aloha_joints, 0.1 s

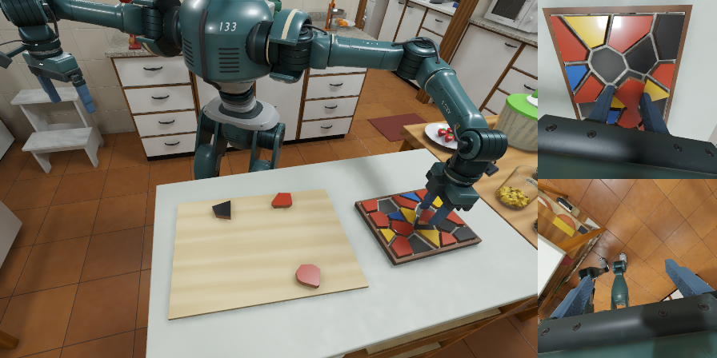R joints 108 63 -93 118 -77 98 -125, 385 -263 1082, 0 0 -100, 0 -100 0, 110. L joints 82 106 -94 82 -85 79 88, 246 671 940, 0 -1 -100, 92 39 0, 40. Torso joints 422. Base. Camera 792 432 1441, -68 -24 -69, -37 93 5
[1.433, 1.847, -1.642, 1.427, -1.492, 1.376, 1.544, 0.37, 1.890, 1.101, -1.629, 2.056, -1.336, 1.703, -2.175, 1.00, 0.422, 0.000, 0.000, 0.000]

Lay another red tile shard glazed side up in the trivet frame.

[1.426, 1.847, -1.650, 1.439, -1.503, 1.361, 1.549, 0.35, 1.890, 1.101, -1.629, 2.055, -1.336, 1.703, -2.175, 1.00, 0.422, 0.000, 0.000, 0.000]
